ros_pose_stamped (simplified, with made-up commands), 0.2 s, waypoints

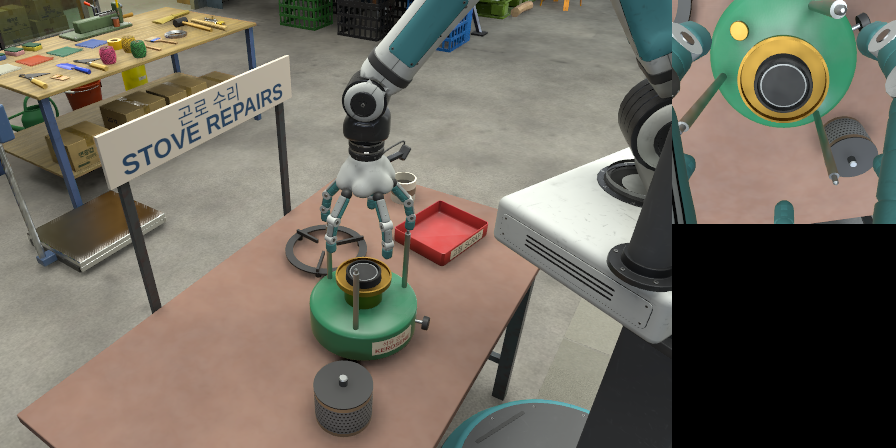R 366 320 904, 0 0 -100, -73 68 0, 149, tips 0 -82 146, 78 -25 146, 48 66 147, -48 67 147, -78 -25 147. Base. Camera -316 791 1476, 71 -42 -56, -52 -85 -2
pose: {position: {x: 0.3658, y: 0.3202, z: 0.9042}, orientation: {x: 0.398, y: -0.917, z: 0.001, w: 0.000}}
gripper: {position: 0.1485}
thumb: {thumb_x: 0.0000, thumb_y: -0.0820, thumb_z: 0.1463}
index: {index_x: 0.0782, index_y: -0.0251, index_z: 0.1465}
middle: {middle_x: 0.0485, middle_y: 0.0664, middle_z: 0.1466}
ring: {ring_x: -0.0484, ring_y: 0.0668, ring_z: 0.1466}
little: {little_x: -0.0781, little_y: -0.0251, little_z: 0.1466}
base: {forward: 0.0000, left: 0.0000, turn_left: 0.000}

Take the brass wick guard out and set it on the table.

pose: {position: {x: 0.3657, y: 0.3204, z: 0.9005}, orientation: {x: 0.398, y: -0.918, z: 0.001, w: 0.000}}
gripper: {position: 0.1468}
thumb: {thumb_x: 0.0000, thumb_y: -0.0800, thumb_z: 0.1464}
index: {index_x: 0.0764, index_y: -0.0246, index_z: 0.1465}
middle: {middle_x: 0.0476, middle_y: 0.0650, middle_z: 0.1466}
ring: {ring_x: -0.0474, ring_y: 0.0653, ring_z: 0.1466}
little: {little_x: -0.0767, little_y: -0.0245, little_z: 0.1466}
